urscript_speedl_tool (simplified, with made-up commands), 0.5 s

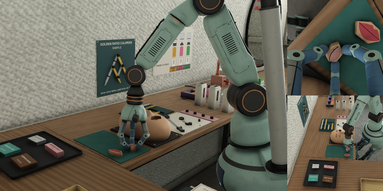R -29 449 1001, -3 99 -13, -90 3 43, 30, tips 0 -24 146, 20 11 146, -20 11 146. Camera 466, 1 26 97, 100 -3 0

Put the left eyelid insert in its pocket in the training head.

speedl(in_tool([-0.004, -0.001, -0.033, 0.00, 0.00, 0.00]), a=5)
rq_move(231)
set_thumb([0.000, 0.005, -0.002])
set_index([-0.007, -0.004, -0.002])
set_middle([0.008, -0.004, -0.002])
